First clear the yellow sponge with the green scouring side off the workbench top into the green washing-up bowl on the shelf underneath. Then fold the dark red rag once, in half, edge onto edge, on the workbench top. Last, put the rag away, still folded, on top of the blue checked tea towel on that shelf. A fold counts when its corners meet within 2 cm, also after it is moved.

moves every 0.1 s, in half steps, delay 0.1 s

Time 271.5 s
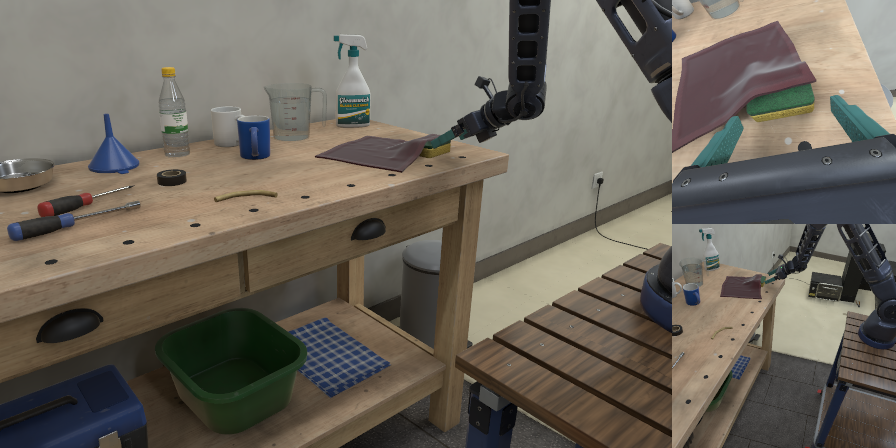C522 R568591599440556557569500572110e580457496

R475528516
R474516520500502500500e477520509
R477508519e483516506
R483504514e486512503
R490500508
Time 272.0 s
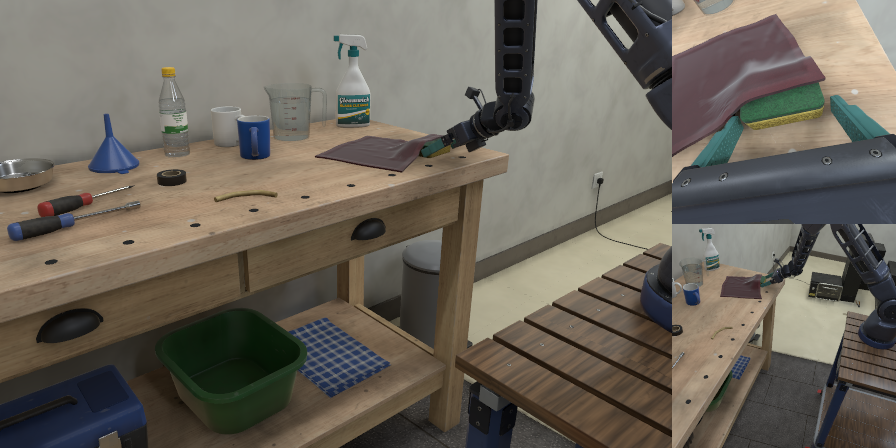C522 R563595602441556558570500571110e576461499

hold
hold
R500500500500500500497
hold
hold
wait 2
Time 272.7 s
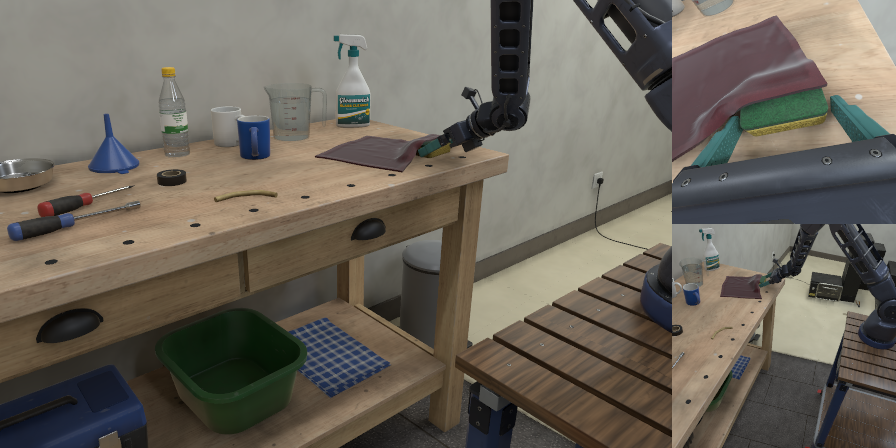C522 R562595603441556558570500571107e575461499

R500500500500500500497
hold
R500500500500500500497
hold
R500498500500500500497
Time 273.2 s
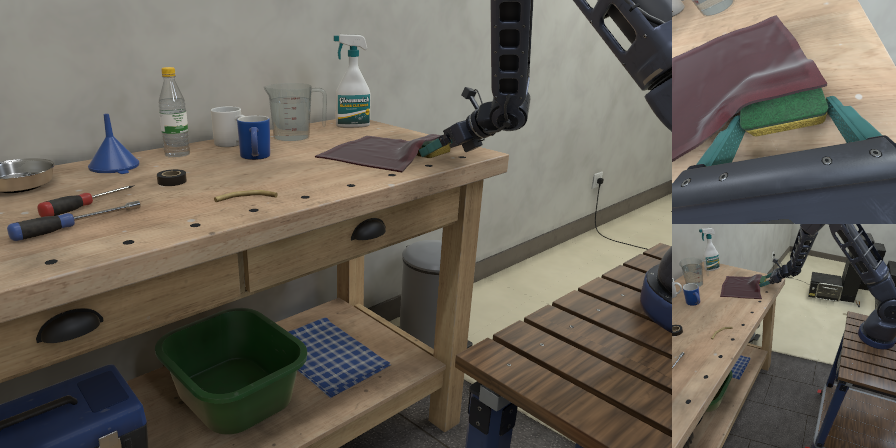C522 R562595603441556558570500571101e575461499

hold
R500498500500500500497
hold
R500500500500500500497
hold
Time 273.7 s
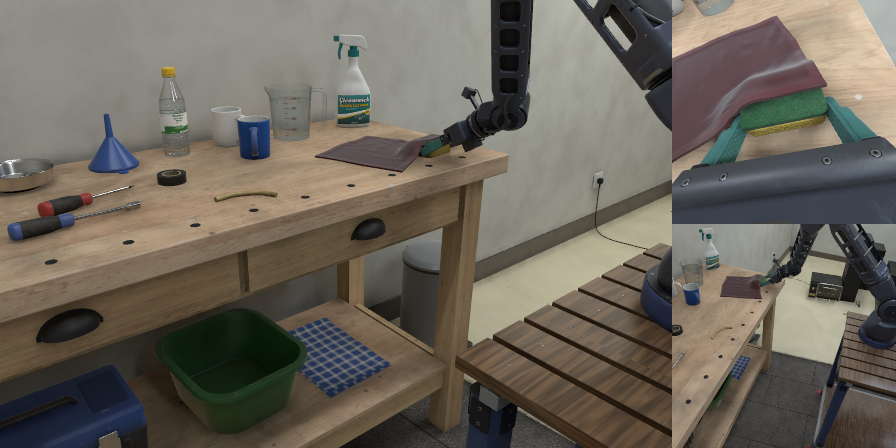C522 R562595603441556558570500571092e575461499

R500500500500500500497
hold
R500500500500500500497
hold
R500500500500500500497
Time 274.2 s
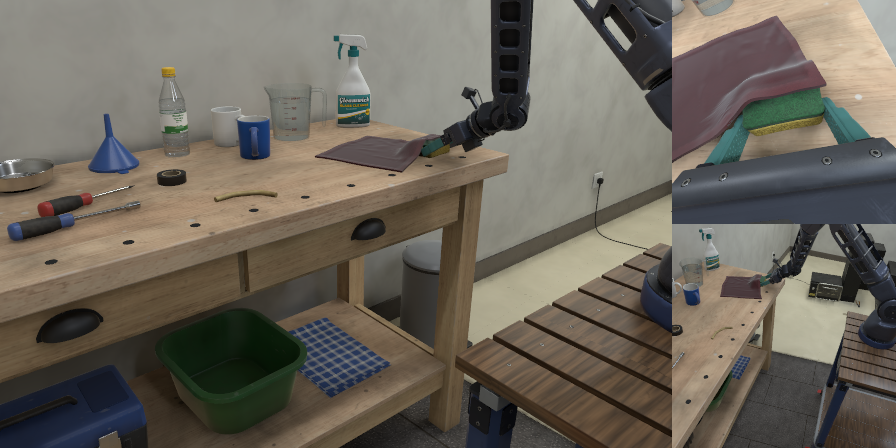C522 R562595603441556558570500571088e575461499

hold
R500500500500500500497
hold
R500500500500500500497
hold
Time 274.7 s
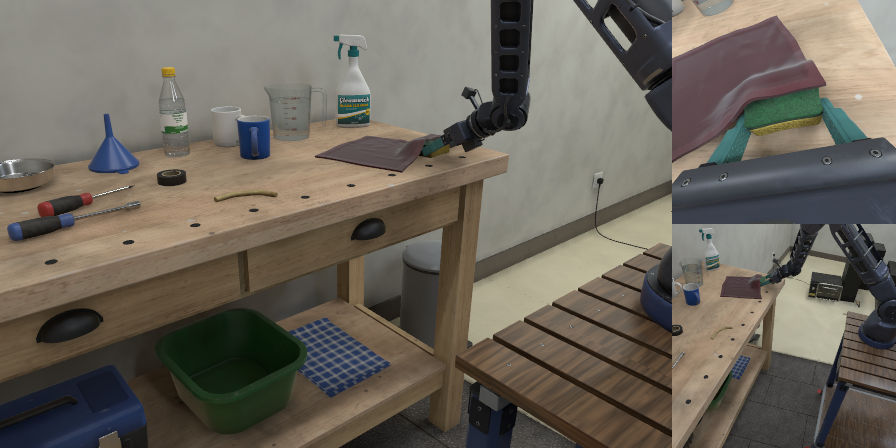C522 R562595603441556558570500571082e575461499

R500500500500500500497
hold
R500500500500500500497
hold
R500500500500500500497
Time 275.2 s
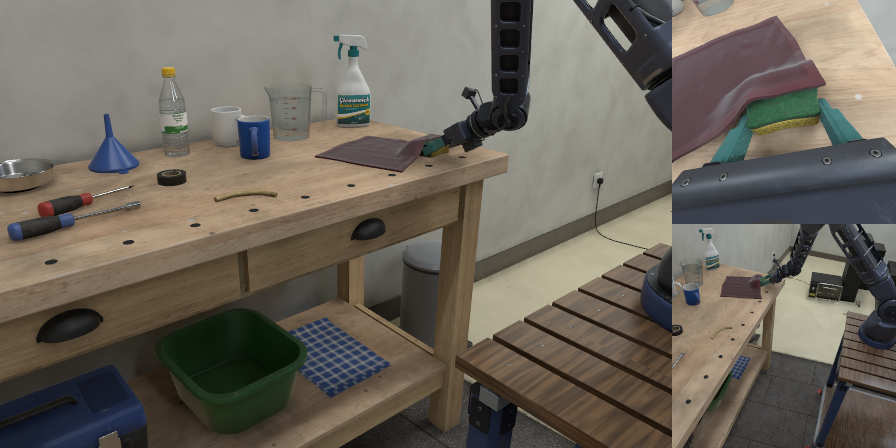C522 R562595603441556558570500571078e575461499

hold
R500500500500500500497
hold
R500500500500500500497
hold
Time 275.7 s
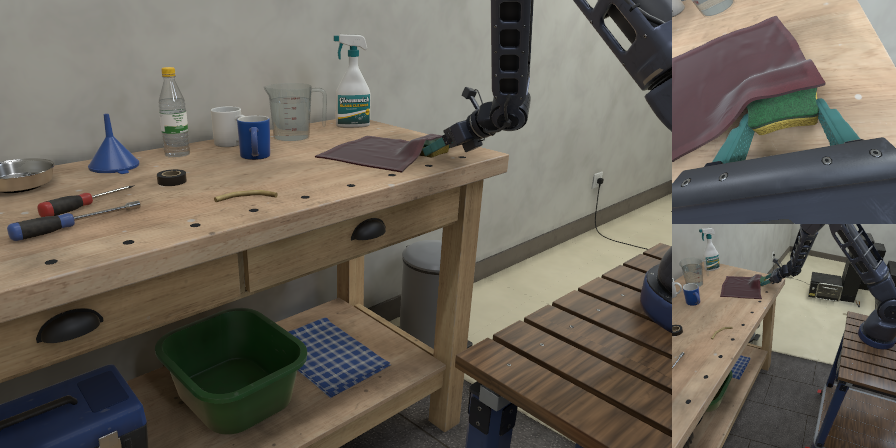C522 R562595603441556558570500571073e575461499

R500500500500500500497
hold
R500500500500500500497
hold
R500500500500500500497
hold
R498500500500500500497
R500500500
R503498495500500500497
R512498489
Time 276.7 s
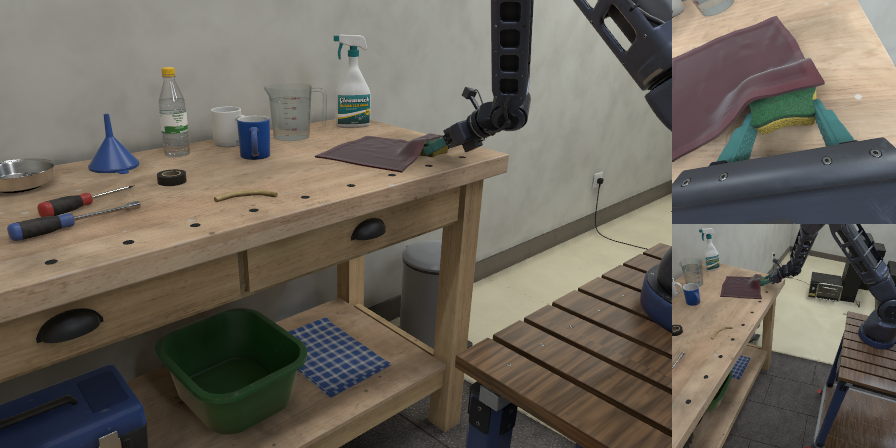C522 R562595603440555558570500571066e575461499

R522496479500500500497
R532494469
R541490461500500500497
R546484456
R549474453500500500497
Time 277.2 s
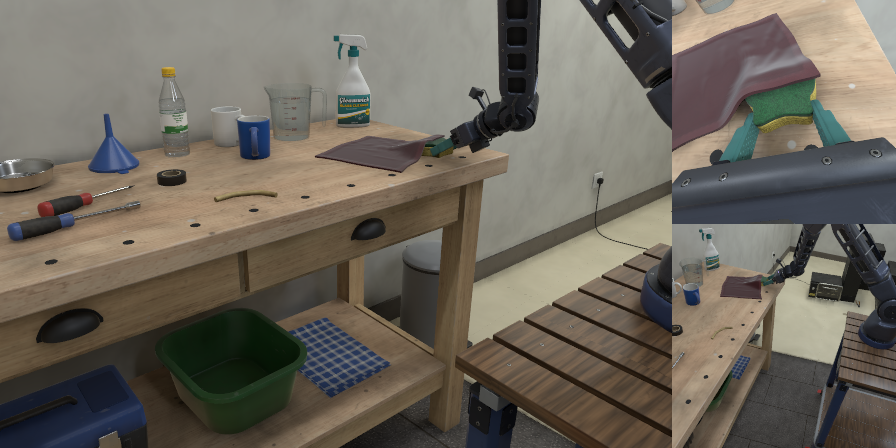C522 R567594598440555558570500571064e578458497

R551464452
R544462458
R532468469500500500497
R518480480
hold
